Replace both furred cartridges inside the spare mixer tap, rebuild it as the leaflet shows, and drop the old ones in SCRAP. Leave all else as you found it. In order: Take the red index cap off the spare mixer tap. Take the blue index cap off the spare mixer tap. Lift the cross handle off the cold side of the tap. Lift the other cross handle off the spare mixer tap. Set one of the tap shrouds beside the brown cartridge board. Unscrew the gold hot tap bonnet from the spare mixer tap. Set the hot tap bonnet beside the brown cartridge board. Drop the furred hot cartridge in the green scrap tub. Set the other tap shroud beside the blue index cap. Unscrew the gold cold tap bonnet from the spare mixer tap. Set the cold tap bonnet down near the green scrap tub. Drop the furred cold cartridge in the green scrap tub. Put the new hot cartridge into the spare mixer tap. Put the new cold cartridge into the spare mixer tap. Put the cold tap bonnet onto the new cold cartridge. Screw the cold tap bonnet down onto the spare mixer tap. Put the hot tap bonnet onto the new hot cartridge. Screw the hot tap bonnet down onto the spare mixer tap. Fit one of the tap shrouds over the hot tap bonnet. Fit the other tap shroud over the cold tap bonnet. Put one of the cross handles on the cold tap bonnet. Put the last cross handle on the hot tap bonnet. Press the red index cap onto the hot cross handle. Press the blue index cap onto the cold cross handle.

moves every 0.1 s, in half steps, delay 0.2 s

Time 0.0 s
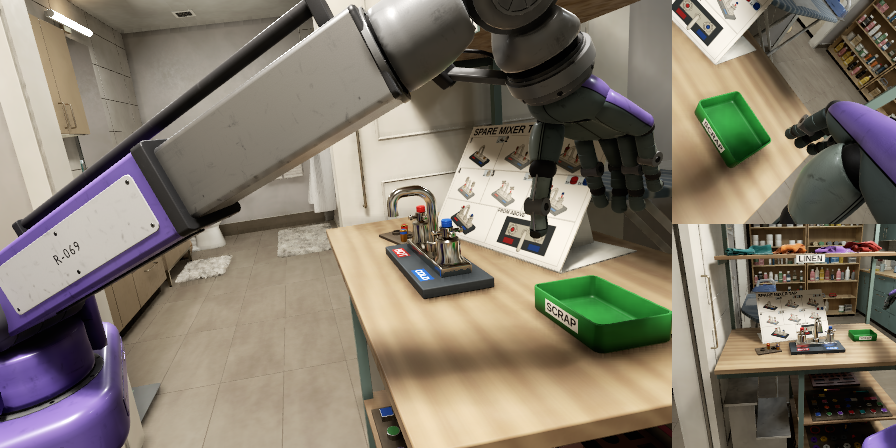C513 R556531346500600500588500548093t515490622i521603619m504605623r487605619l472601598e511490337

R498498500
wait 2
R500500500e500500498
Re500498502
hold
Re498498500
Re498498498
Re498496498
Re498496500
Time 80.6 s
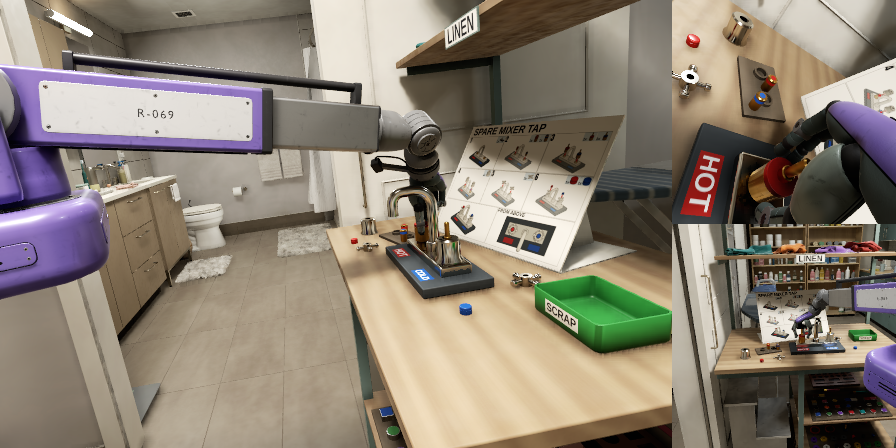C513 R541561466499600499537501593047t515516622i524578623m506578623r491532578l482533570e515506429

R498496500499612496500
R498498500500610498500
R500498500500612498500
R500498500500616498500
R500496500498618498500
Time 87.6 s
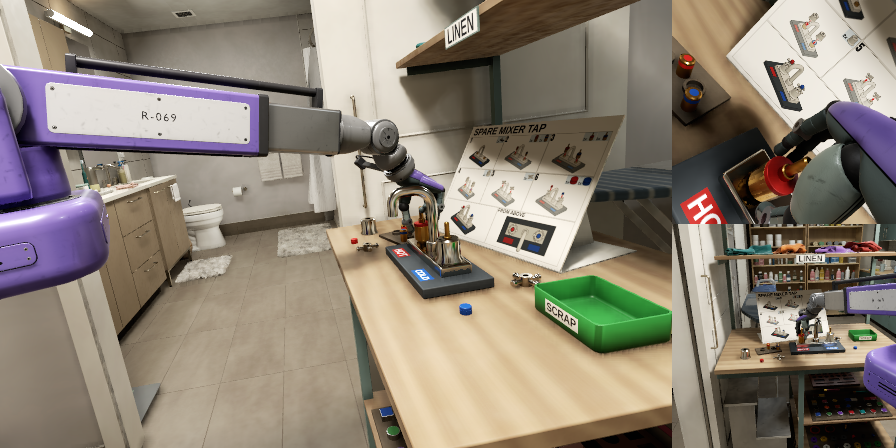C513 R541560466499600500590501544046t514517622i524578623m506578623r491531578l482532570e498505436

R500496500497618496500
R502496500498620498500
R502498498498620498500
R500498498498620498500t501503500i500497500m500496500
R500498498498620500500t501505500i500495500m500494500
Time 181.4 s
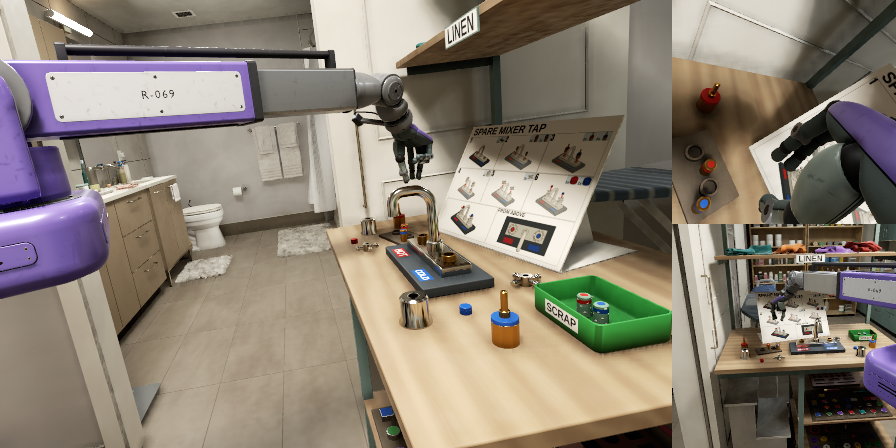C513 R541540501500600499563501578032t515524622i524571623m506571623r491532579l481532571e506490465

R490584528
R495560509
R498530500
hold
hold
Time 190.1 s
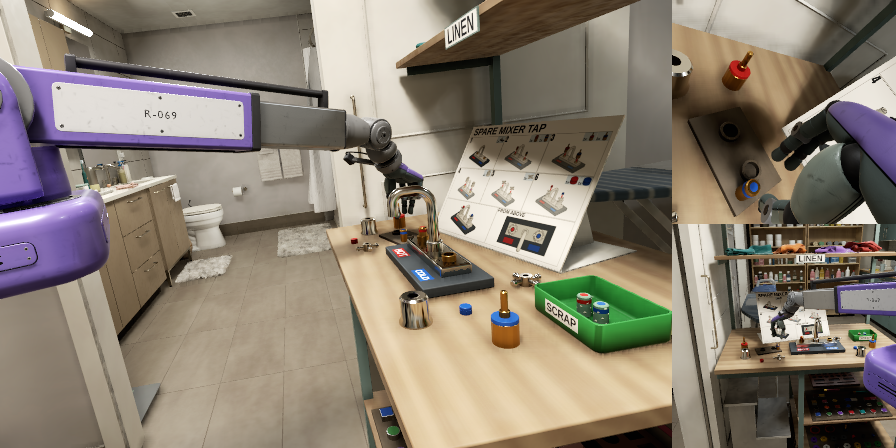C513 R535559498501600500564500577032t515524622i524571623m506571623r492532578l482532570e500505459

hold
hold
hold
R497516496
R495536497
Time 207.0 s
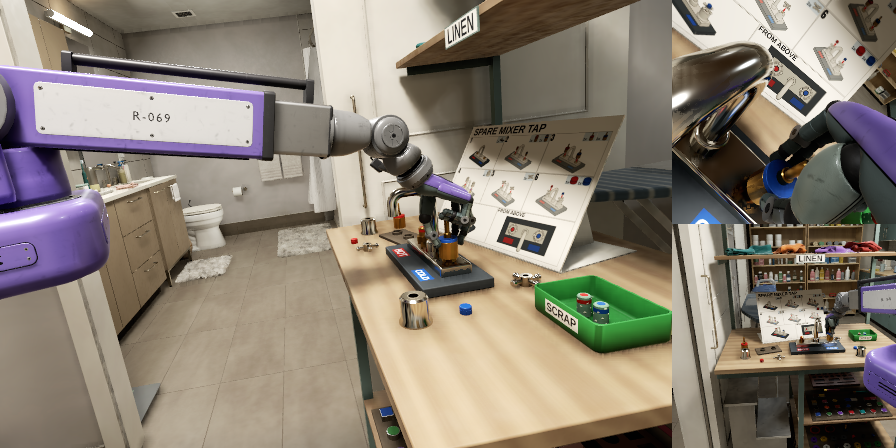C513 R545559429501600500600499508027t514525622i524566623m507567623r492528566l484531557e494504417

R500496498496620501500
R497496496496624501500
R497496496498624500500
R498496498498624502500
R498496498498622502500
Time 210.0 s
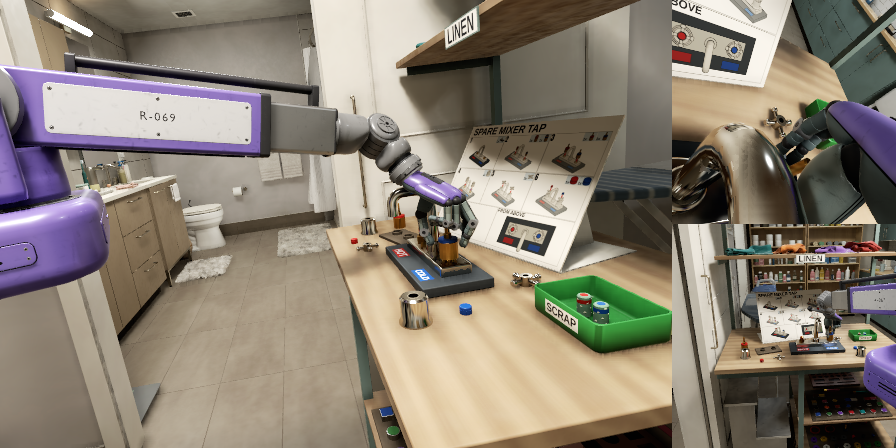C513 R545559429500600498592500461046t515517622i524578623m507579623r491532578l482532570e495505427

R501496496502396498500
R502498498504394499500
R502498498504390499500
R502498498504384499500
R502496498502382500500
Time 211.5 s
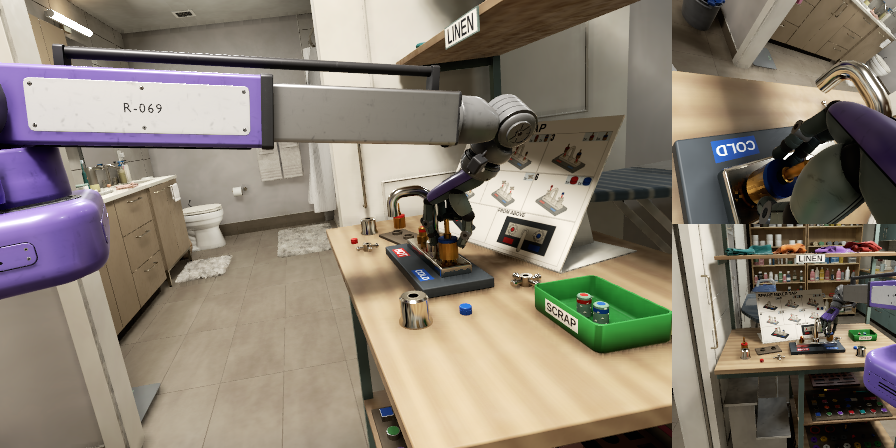C513 R545559429501600502415500552034t515523622i524571623m507572623r491532578l482532570e547506414

Rt500500499i500497500m500496500
Rt500505499i499499500m500499500
Rt501513496i499496499m499496498r500499497l501499498
Rt501521493i499492498m499492497r500499496l502499496
Rt502522493i499491498m499491497r500499496
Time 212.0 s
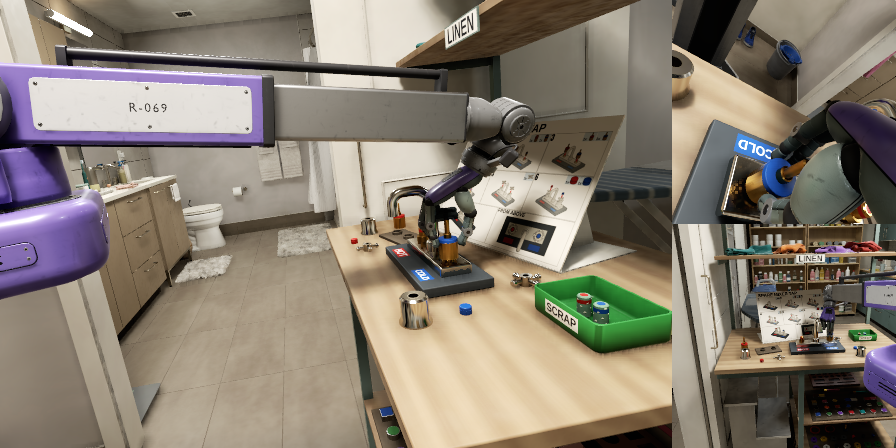C513 R545559429499600502402499521030t515524622i524569623m507569623r491532578l482532570e549506420

R498496498500508500500i499490498m500491497r500499496l502500496
R496496499500544500500r500499496l501499496
R496496499500586500500m500491497r500499496l501499496
R498496498500612500500r500499496l501499496
R498496498500620500500r500499496l501500497
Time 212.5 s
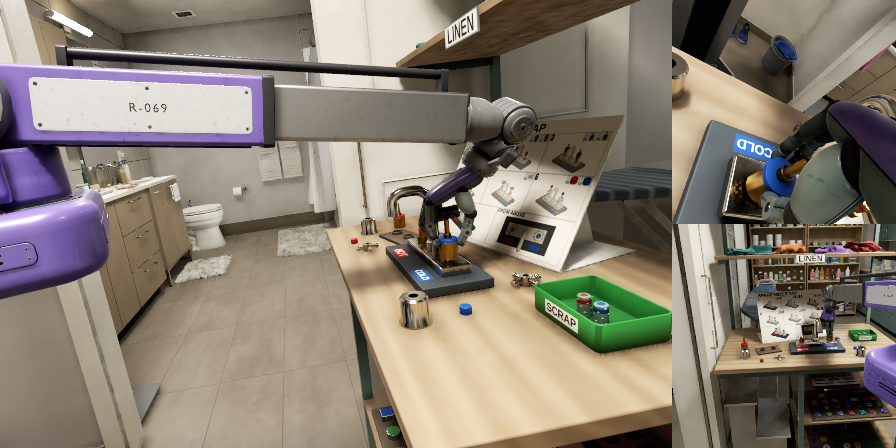C513 R545560429499600501407499538027t515526622i524568623m506568622r491530573l483531563e547506413

R496496499502620500500
R496496499502622500500r500499496l500500498
R496496499502622500500
R496496501500620498500r500500496l500501498
R496496501500620498500
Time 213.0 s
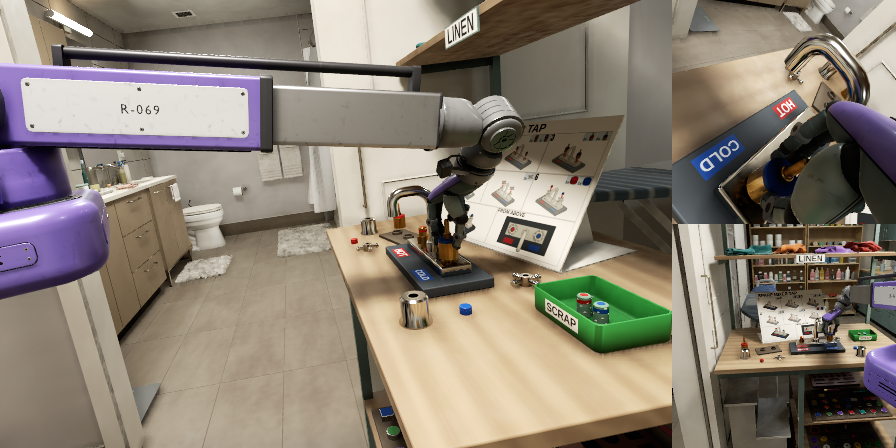C513 R545560429500600501481499598027t514526622i524568623m506568622r492528568l483530558e527506398

R496496501500620498500
R496498501502620498500t504521493r500500497
R498498500499616496500
R498496500499610496500
R498496500500608498500
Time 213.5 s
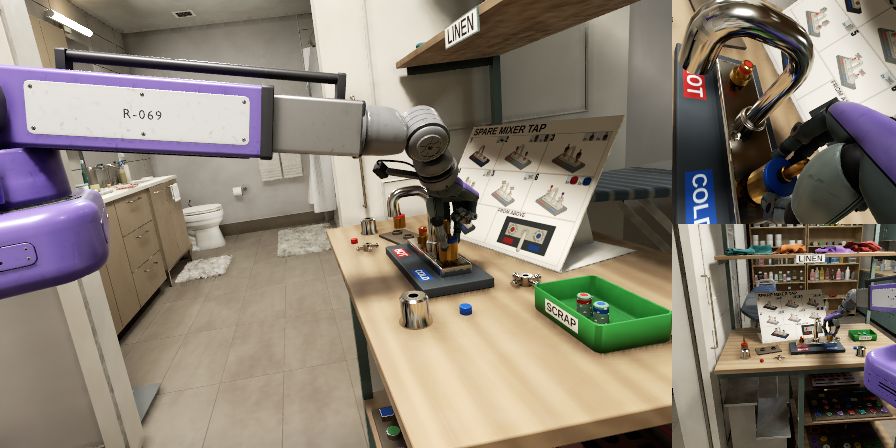C513 R545560429500600500565500576027t514526622i524568623m506568622r492529565l483531556e505505400

R498498500500606498500
R498496502498606498500
R498496502498610498500
R500496500498616498500t505519494i498489498m500489497
R500496500498620498500
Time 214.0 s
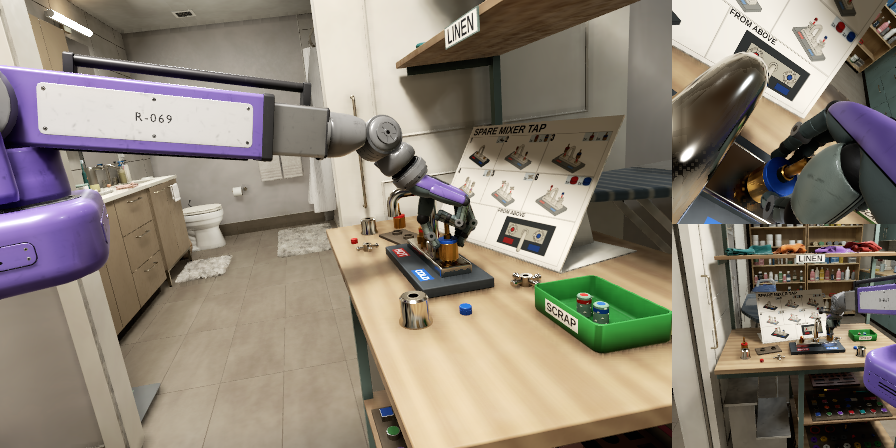C513 R545560429500600500599500487027t514527622i524569623m506569623r492529564l483531556e494505422

R500496500498620498500
R500498500498620500500
R500498500498622500500
R502498500498620502500
R502496500498620502500t502520493m499491496
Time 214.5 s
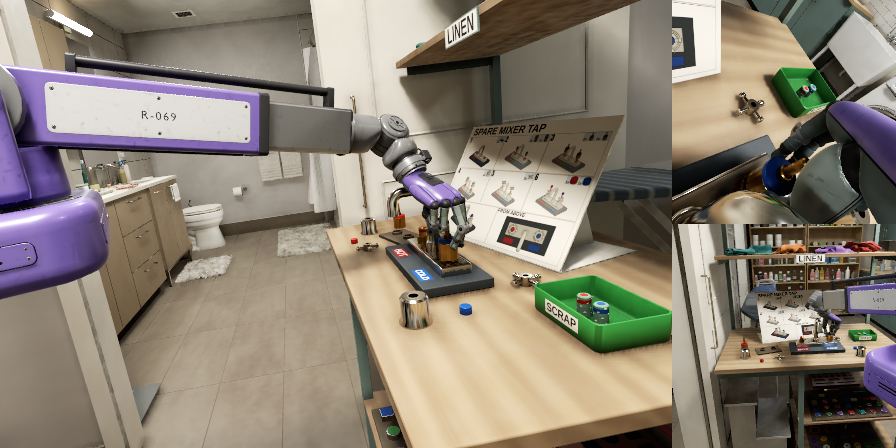C513 R545560429500600499543499410027t516526622i524569623m506568623r492529564l483531556e510506442

R502496498500620502500t501511497i499494499m500495498r500500499
R500498498500620502500t500501500i500499500m500499500r500500499
R500500498500600500500t501500500i500501500m501500500r499500500
R499500496500558500500t501499500m500501500r499500500
Ri500501500r500500499
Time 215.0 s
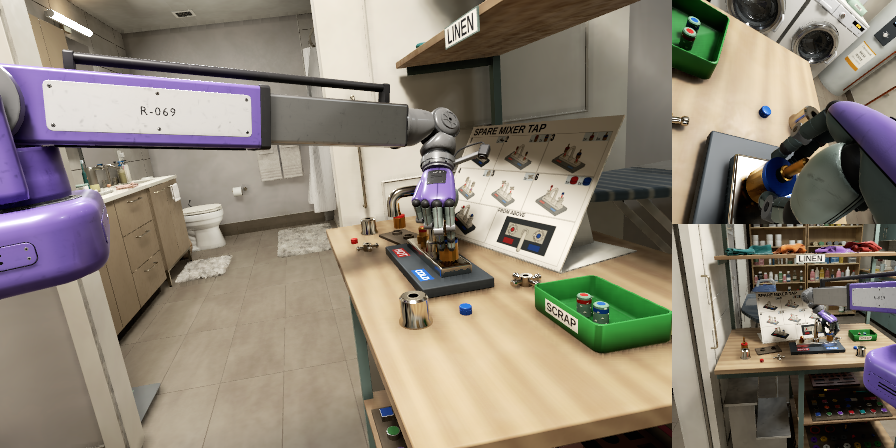C513 R545560429499600500456500410029t516525622i524569623m506568623r492529564l483531556e531506445

Rt501499500i500501500m500501500r500500499
R500498498t501497500i500505500m500504500
Rt500492499i500508500m500508500r500501506l500500506
Rt499493500i500506500l500499508
Rt498496500l500500506
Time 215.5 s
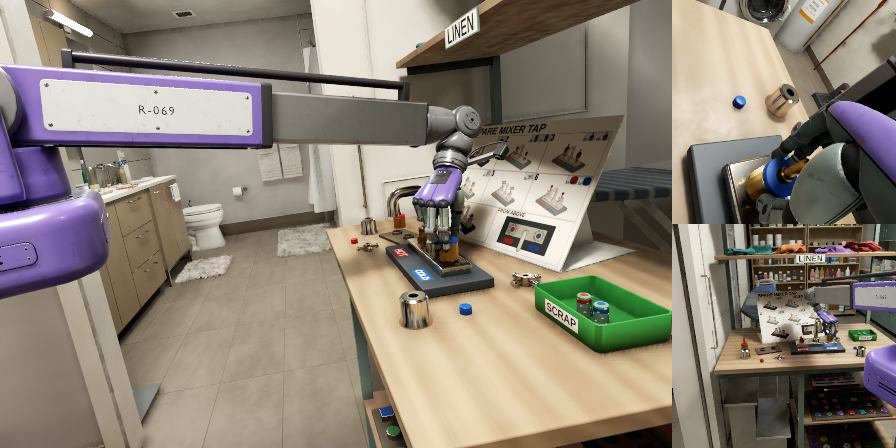C513 R545560429499600500435499424036t517522622i524573623m507572623r492528565l483531556e538506442

R500496498r500501503l499501507
Rt499501500r500501503l500501506
Rr500501503l500501506
Rr499501503
Rr499501503
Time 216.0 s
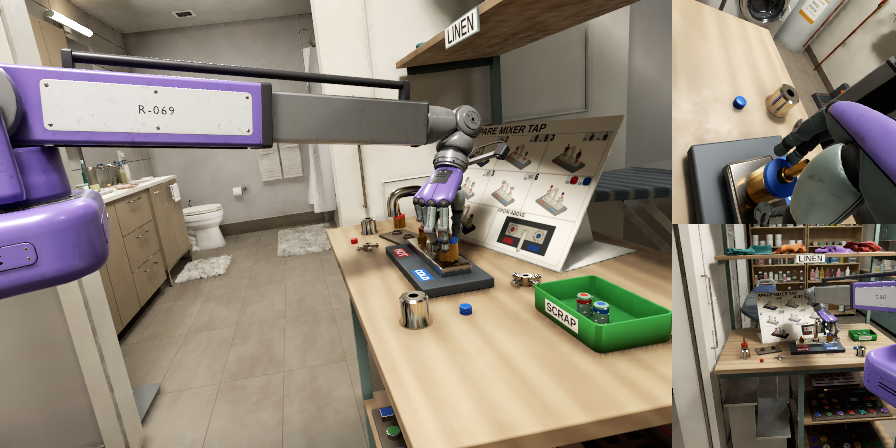C513 R545560429499600500435499424046t515517622i524578623m506578623r492530574l482531567e538506442

R498498498500496500500l500501502
R498496500500462502500
R498496500500418502500
R498496500498390500500
R498496498498382498500
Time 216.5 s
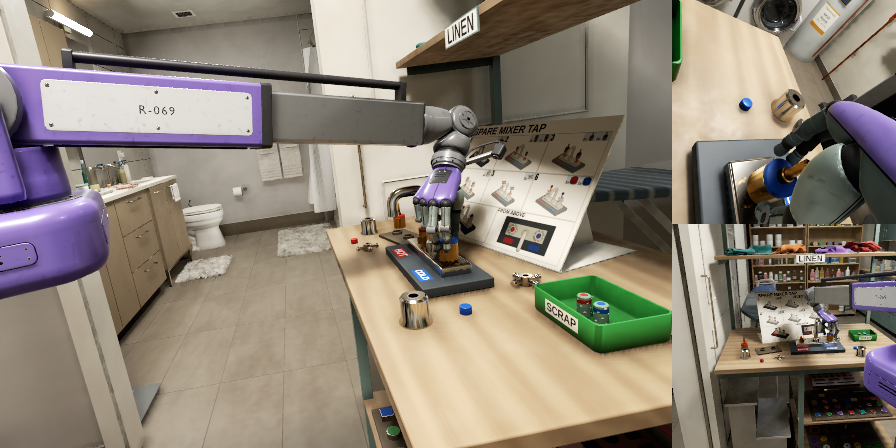C513 R545560429498600500455499411046t515517622i524578623m506578623r491532578l482532570e532506445

R498498498500380498500
R496498499500378500500
R496498499500378500500
R498496498500380498500
R498498498502380498500
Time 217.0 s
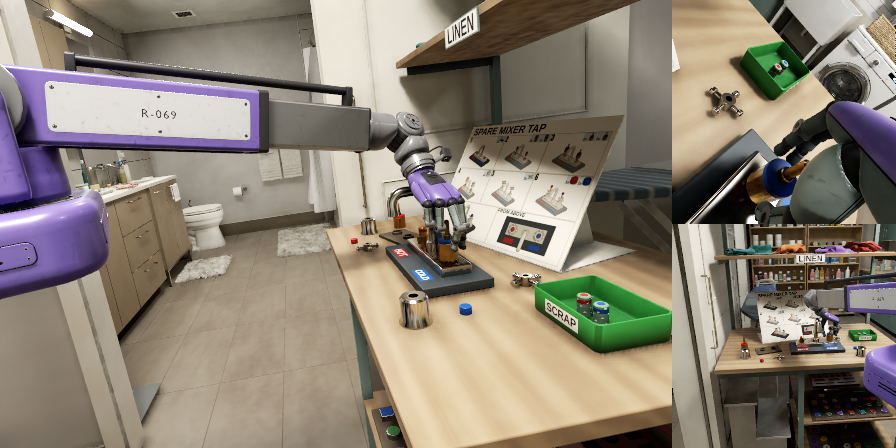C513 R545560429499600498551499414046t515517622i524578623m506578623r491532578l482532570e506505440

R498498498502380498500
R498498498502382498500
R497496496502386498500
R499496496502392498500
R499496496504394497500
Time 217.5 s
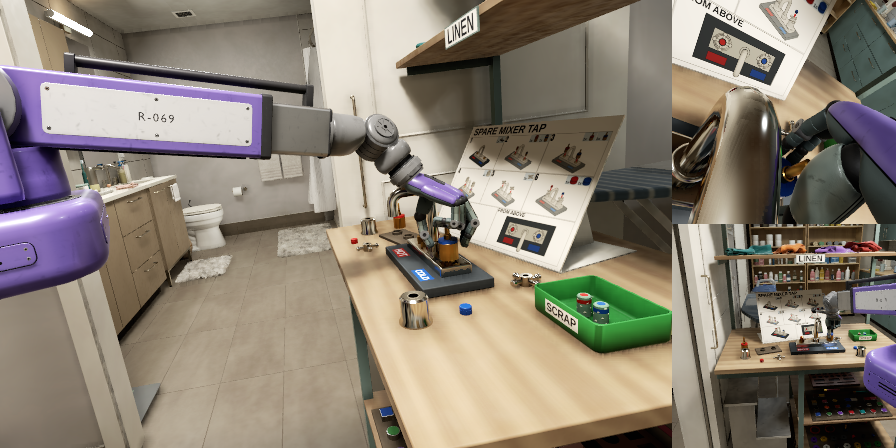C513 R545560429500600498599500486046t515517622i524578623m506578623r491532578l482532570e494505423

R502498498504396499500
R502498498504392499500
R502498498504388499500
R502496498504382499500
R502496500502380500500
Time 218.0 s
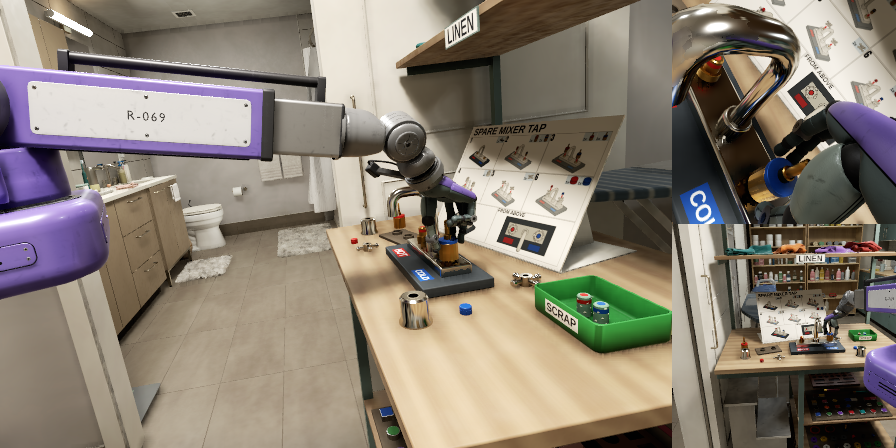C513 R545560429501600499573500568046t515517622i524578623m506578623r491532578l482532570e500505404

R502498500502380502500
R500498500502380502500t500503500i500497500m500497500
R500498498502380502500t500505500i500495500m500495500
R500496498500378502500i500495500m500495500
R500498498501378504500t500504500i500495500m500495500
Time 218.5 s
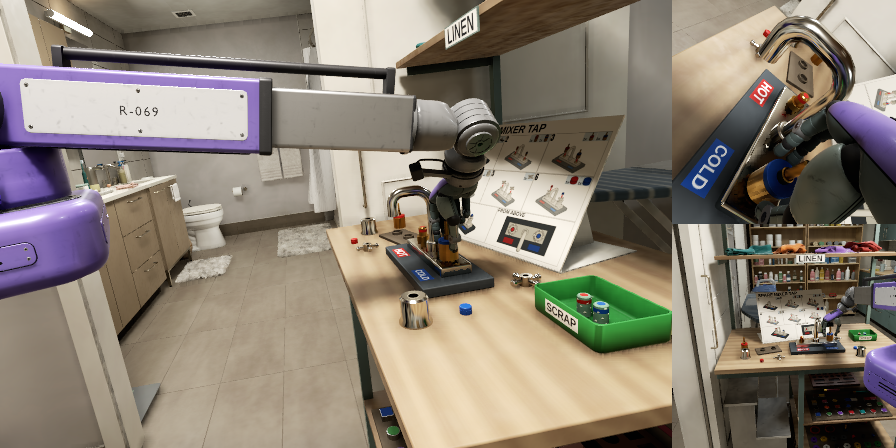C513 R545560429502600501473499596041t515519622i524575623m506575623r491532578l482532570e530506399

R500498500501380504500t500504500i500495500m500495500
R500498500500380502500t500504500i500495500m500495500
R500496502498398502500t500505500i500495500m500495500
R500496500498438502500t500499500i500494500m500499500
Rt500504498i500498499m500498499
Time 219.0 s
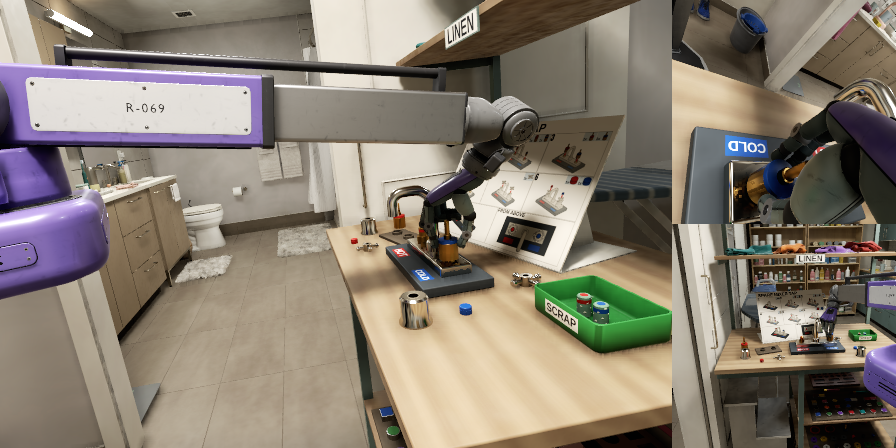C513 R545560429500600502405499531030t516524623i524569623m506569623r491532578l482532570e548506417

Rt500513496i499494498m500494497r500499497l501500498
Rt501521494i498491498m499490497r500499496l502499496
Rt501516496i499492499m500492498r500499496
Rr500499496l502500496
R498496500500516500500i499492498m500492497r500499496l502500496
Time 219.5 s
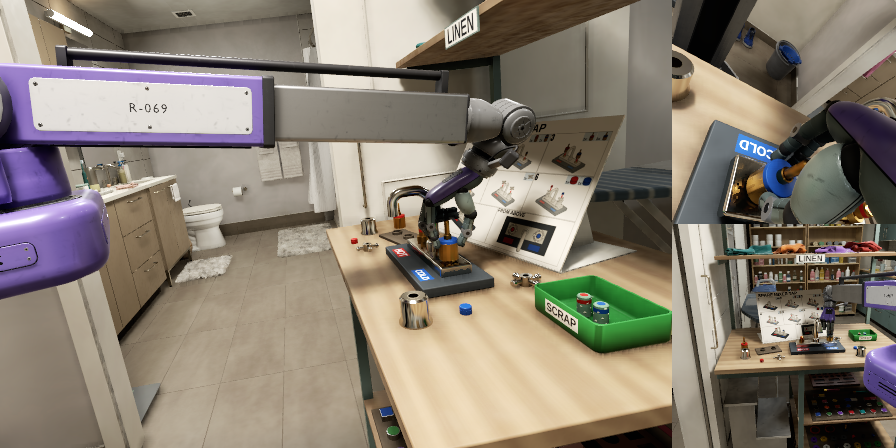C513 R545560429499600501402498521027t516525622i524568623m506568623r491531575l482532567e549506419

R498498498500556500500r500499496l501499496
R498498498500594500500r500499496l501499496
R498496498500616500500t501516495r500499496l500499496
R498496498500620498500t502518494i498491498m500490496r500499496
R498498498502620498500t502520494i498490498r500499496l500500498
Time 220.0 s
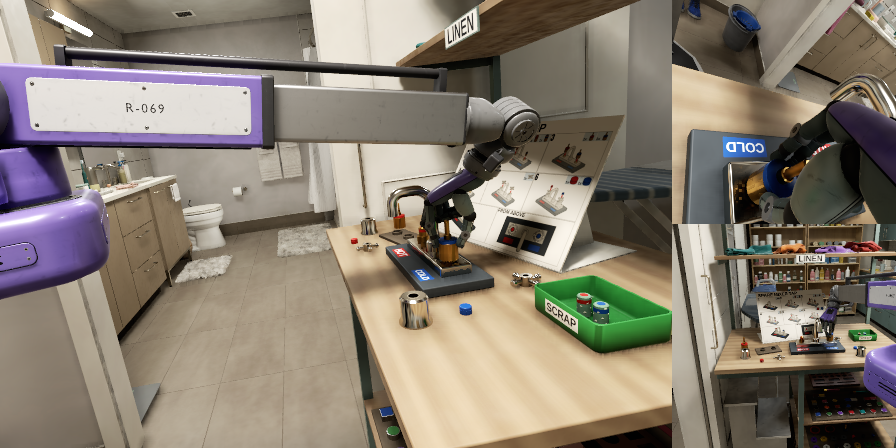C513 R545560429499600501426499567027t515525622i524567623m506568623r491529570l483530560e544506408

R498498498502620498500t502521493i498489498m500489496r500500496l500501498
R498496498502620498500r500500496
R498496498500620498500
R498496498500620498500t503521493r500500497l501500500
R498498498500620498500
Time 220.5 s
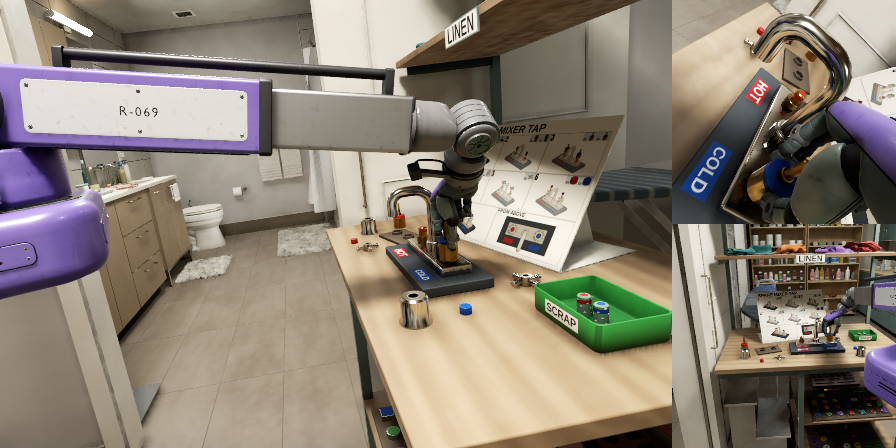C513 R545560429500600501517499599027t514526622i524567623m507568623r492529565l483531557e519506397

R498498498500616498500
R498498498500614498500
R498496498499610496500
R498498500497608496500
R498498500498608498500
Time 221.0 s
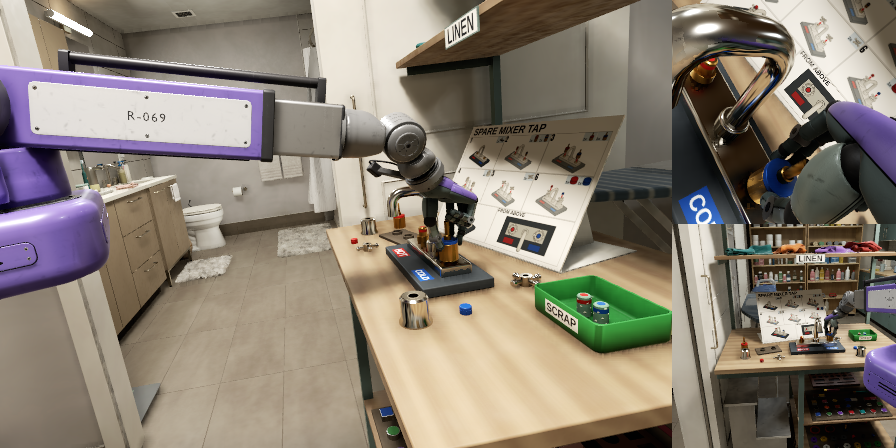C513 R545560429500600500591500542027t515526622i524567623m507569623r492528565l483531556e497505407

R498496498498610498500
R500496498498614498500
R500496498496618499500t504519494i498488497m499488496
R500496498496620501500
R498496498498620500500
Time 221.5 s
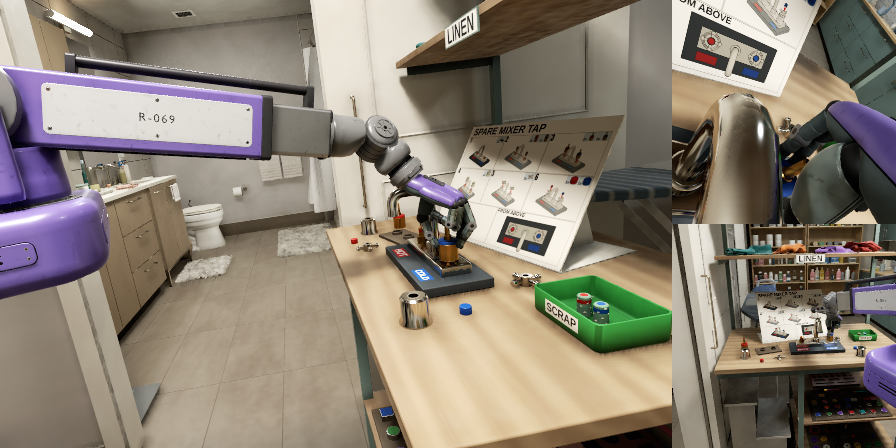C513 R545560429501600500588499452027t515526622i524567623m506568623r492528565l483531556e496505428

R498496498498620500500
R498496498498620502500
R500496500498622502500
R500496500498620502500t501518495i498490498m500492498
R500496498498620502500t501507498i499496499m500496499r500500499
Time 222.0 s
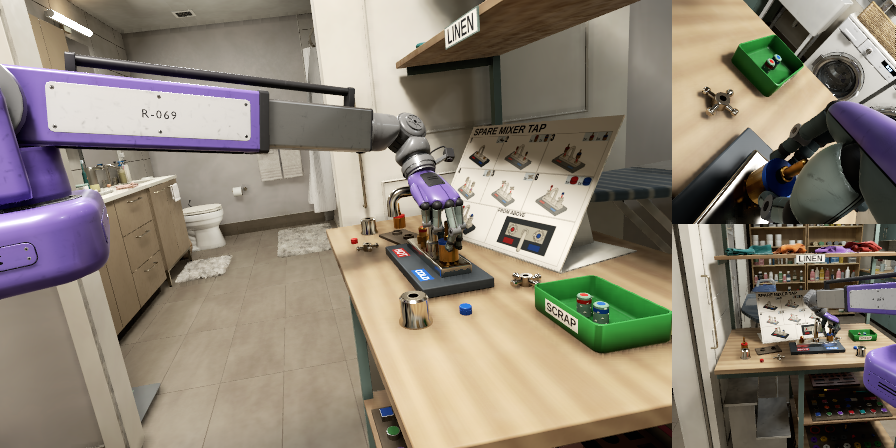C513 R545560429500600499506499400027t516526622i525567623m506568622r492528565l483531556e517506445

R498498498500616502500t501500500i500501500m500500499r500500501l500500499
R498498498500582502500t501499500m500500499r499500500l500500499
R500498498500540502500i500501500m500501500r500500499l500500501
Rt500499500r500500499l500500501
Rt500498500i500502500m500502500
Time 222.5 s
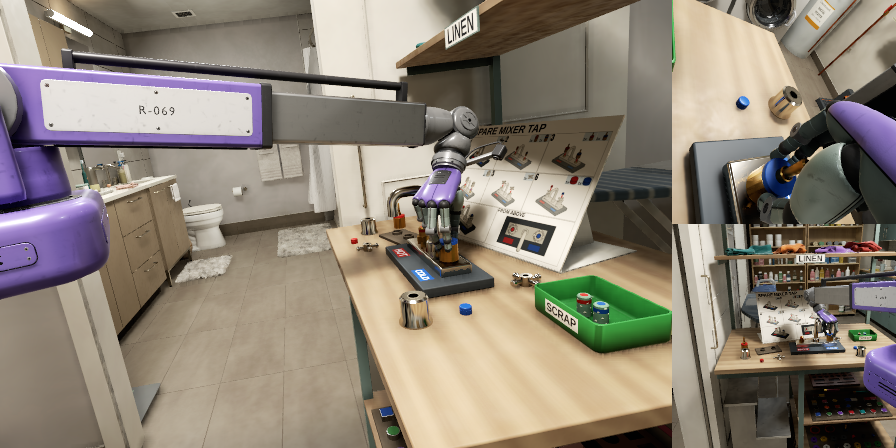C513 R545560429499600499435499424030t516524622i525569623m506569622r491528565l483531555e538507443

R498498498t500494500i500507500m500506500r500500503l500500502
Rt500493500i499509500m500508500r500500505l500500508
Rt499495500i499506500r500502509l500500506
Rl500501509
R500498498500472500500r500501503l500501504
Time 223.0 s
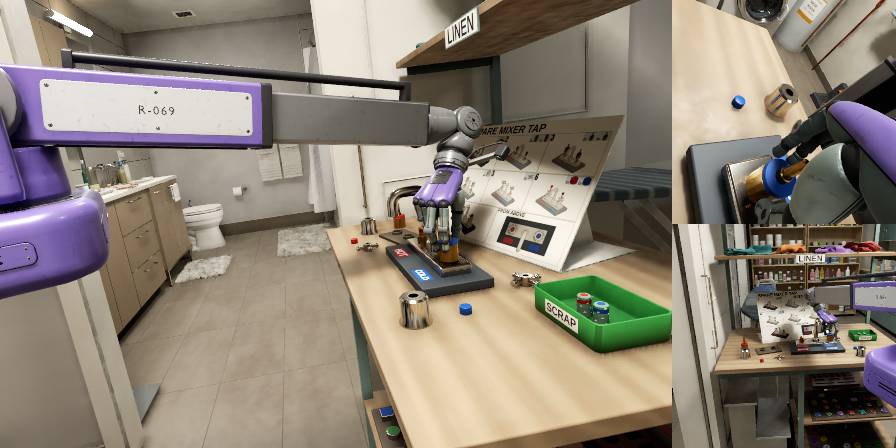C513 R545560429499600500434499425045t516517622i524578623m506577623r492529570l483531561e538507442

R500496500500430500500r499501504l499501507
R498496500500396500500l500500504
R496496499500382500500l500500504
R496498499498378500500r500501501l500501502
R496498499498378498500l500501502
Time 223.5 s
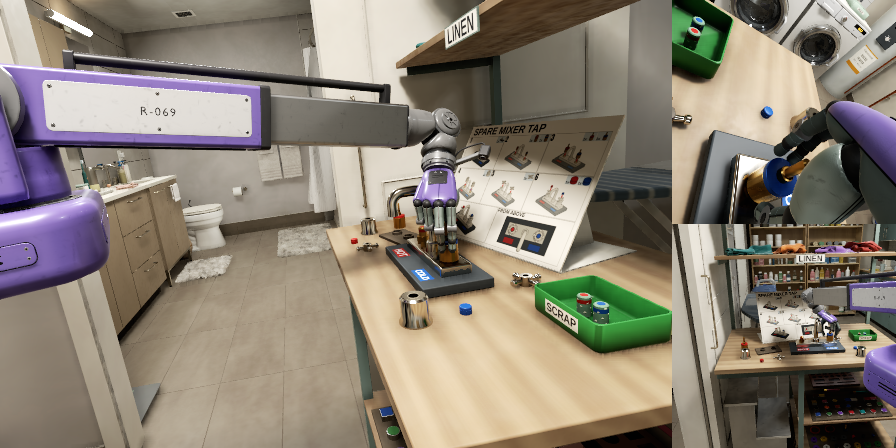C513 R545560429498600500487499401046t515517622i524578623m506578623r491531577l482531569e524506446

R498498498500380498500
R498496498502380498500
R498496498502380498500
R498498498502380498500
R498498498502382498500
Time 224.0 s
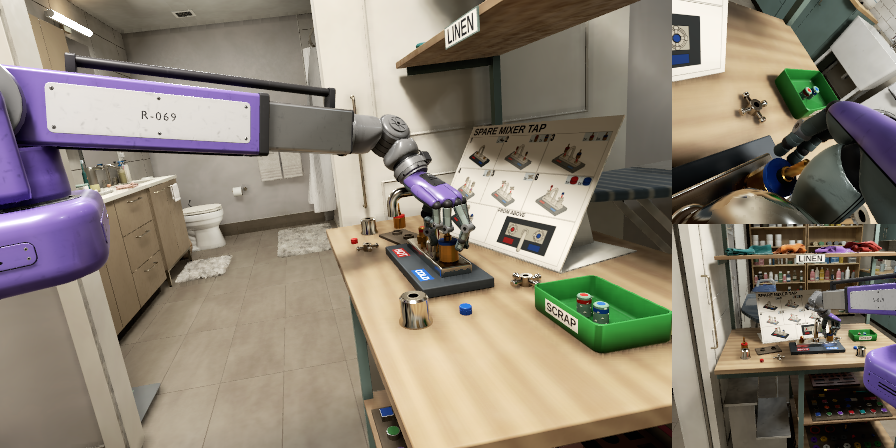C513 R545560429499600498577499436046t515517622i524578623m506578623r491532578l482532570e499505433

R497498496502386498500
R499496496502390498500
R499496496502394498500
R501496496502396498500
R501496496504392497500
